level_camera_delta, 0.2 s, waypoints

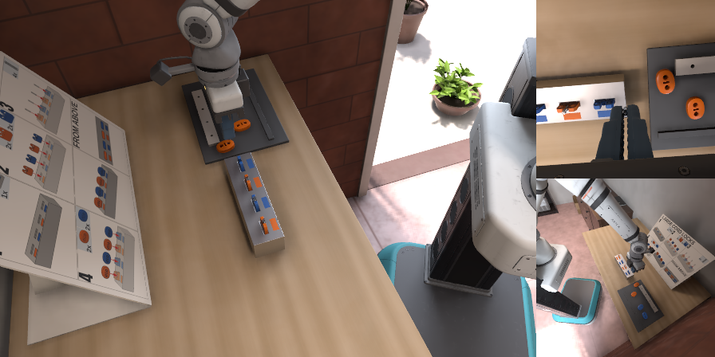R -101 548 558, -1 100 1, -31 -1 95, 4. Base. Camera 664, -4 78 63, 100 5 0

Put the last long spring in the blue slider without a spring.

R511521476499500500496 B500500500
